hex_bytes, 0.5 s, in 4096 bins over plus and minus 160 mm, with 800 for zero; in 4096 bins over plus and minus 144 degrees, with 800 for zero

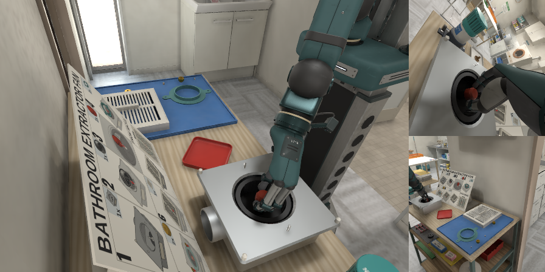R 139 414 323, -28 96 3, -18 -2 -98, 33, tips 14 22 124, 21 70 125, 4 70 125. Base. Camera 496, 3 64 77, 100 -5 0

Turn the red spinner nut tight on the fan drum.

81C7E17E577364E68CA7480080080080181380D800800800800800800
